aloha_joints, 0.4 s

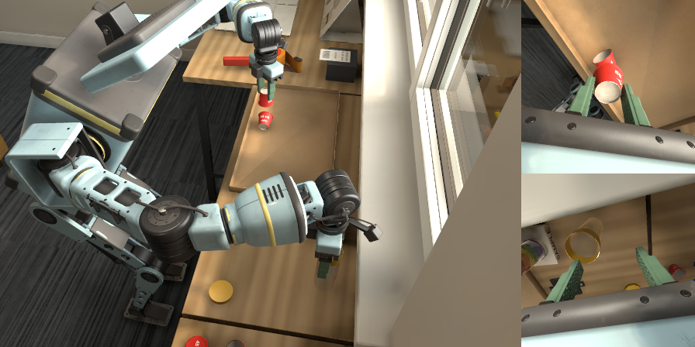R joints 132 32 -92 56 96 -98 24, 658 -301 173, 0 1 -100, 0 -100 -1, 78. L joints 125 64 -82 122 97 -99 107, 430 292 145, 0 0 -100, 74 -67 0, 39. Torso joints 336. Base. Camera 614 -846 1002, -12 67 -73, 98 17 0
[2.189, 1.112, -1.429, 2.137, 1.698, -1.722, 1.873, 0.35, 2.301, 0.555, -1.604, 0.980, 1.670, -1.702, 0.425, 0.71, 0.336, 0.000, 0.000, 0.000]

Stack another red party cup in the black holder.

[2.225, 0.767, -1.432, 2.035, 1.732, -1.727, 1.997, 0.35, 2.295, 0.555, -1.606, 0.979, 1.670, -1.698, 0.425, 0.71, 0.339, 0.000, 0.000, 0.000]
